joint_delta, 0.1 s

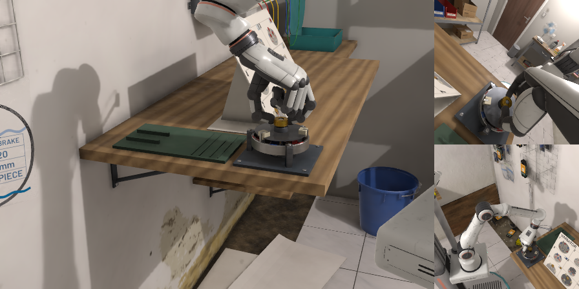R joints -8 27 94 -53 114 122, 522 -10 79, 0 -2 -100, -84 -54 1, 13, tips 23 42 154, 25 88 157, 9 64 89, -14 60 80, -31 59 73. Torso joints 491. Base. Camera -137 880 473, 65 -67 -37, -72 -69 -1

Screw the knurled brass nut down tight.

R558539438584570622487t503510496i502489495m500500500r500500499l501500500 B500500500
